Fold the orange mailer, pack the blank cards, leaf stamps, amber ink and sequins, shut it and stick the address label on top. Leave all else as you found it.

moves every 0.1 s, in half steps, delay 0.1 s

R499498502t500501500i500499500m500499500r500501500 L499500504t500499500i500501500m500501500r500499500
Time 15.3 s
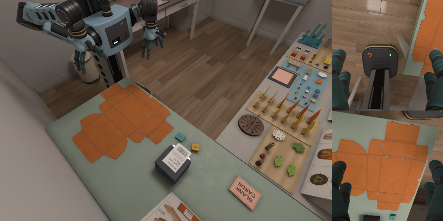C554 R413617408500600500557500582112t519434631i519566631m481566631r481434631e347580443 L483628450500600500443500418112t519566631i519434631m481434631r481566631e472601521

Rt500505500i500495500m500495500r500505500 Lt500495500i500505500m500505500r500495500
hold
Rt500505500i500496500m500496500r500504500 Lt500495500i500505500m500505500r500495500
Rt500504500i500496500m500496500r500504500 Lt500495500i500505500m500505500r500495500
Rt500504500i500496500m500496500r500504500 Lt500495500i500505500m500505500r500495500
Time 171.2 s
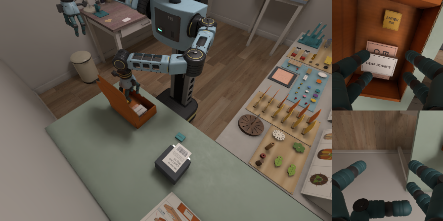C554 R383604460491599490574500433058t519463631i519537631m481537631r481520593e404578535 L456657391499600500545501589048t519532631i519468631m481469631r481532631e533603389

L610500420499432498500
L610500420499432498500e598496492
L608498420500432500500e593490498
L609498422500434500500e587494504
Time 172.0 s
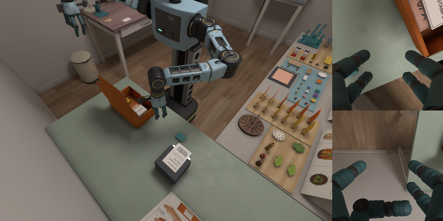C554 R383604460491599490574500433058t519463631i519537631m481537631r481520593e404578535 L494657363500600500465500593048t519532631i519468631m481469631r481532631e567602387

L605502423499434498500
L601508427500434500500
L581534441500448500500
L552574464498468501500
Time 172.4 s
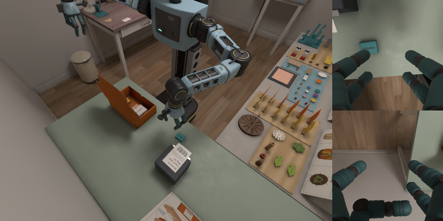C554 R383604459491599490574500433058t519463631i519537631m481537631r481520593e404578535 L513658349500600500430500572048t519532631i519468631m481469631r481532631e578602390

L525584484498488499500
L508558498
L501522502
hold
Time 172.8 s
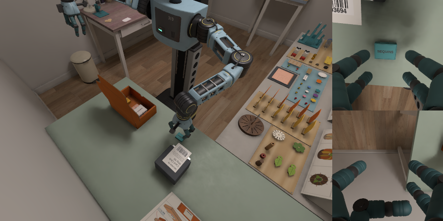C554 R383604459491599490574500433058t519463631i519537631m481537631r481520593e404578535 L520670344500600500421500561048t519532631i519468631m481469631r481532631e580605391

hold
hold
L502530501500506500500t500508500i500492500m500491500r500508500
L502558501500512500500
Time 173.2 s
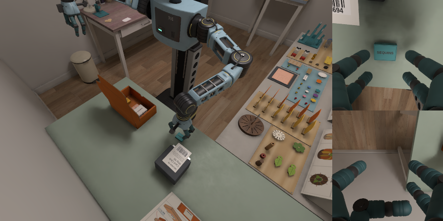C554 R383604460491599490574500433058t519463631i519537631m481537631r481520593e404578535 L519670344500600500421500561048t519532631i519468631m481469631r481532631e580605391

L503556503
L502528501r500504500
hold
hold
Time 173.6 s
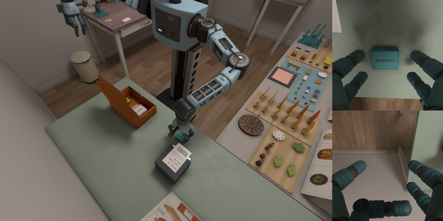C554 R383604459491599490574500433058t519463631i519537631m481537631r481520593e404578535 L520678344500600500424500565063t519540631i519460631m481460631r481539631e579608390

hold
L501502502
L501516502
L501528502500502500500e488502495
